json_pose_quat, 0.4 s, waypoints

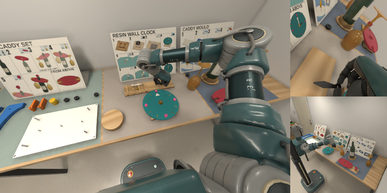R 515 -222 52, 1 -1 -100, -11 -99 1, 3, tips 18 34 106, 18 57 108, 6 45 62, -10 42 56, -22 42 51. Base. Head -14 53. Camera 126 -21 494, 59 -14 -80, -24 -97 0
{"arm": {"position": [0.515, -0.222, 0.052], "rotation": [0.003, 0.998, -0.055, 0.003], "gripper": 0.003, "thumb": [0.018, 0.034, 0.106], "index": [0.018, 0.057, 0.108], "middle": [0.006, 0.045, 0.062], "ring": [-0.010, 0.042, 0.056], "little": [-0.022, 0.042, 0.051]}, "base": [0.000, 0.000, 0.000], "head": [-0.240, 0.921]}

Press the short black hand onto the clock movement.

{"arm": {"position": [0.484, -0.209, 0.063], "rotation": [0.002, 0.961, -0.278, 0.000], "gripper": 0.000, "thumb": [0.018, 0.039, 0.104], "index": [0.019, 0.052, 0.105], "ring": [-0.011, 0.042, 0.056], "little": [-0.021, 0.042, 0.051]}, "head": [-0.238, 0.920]}
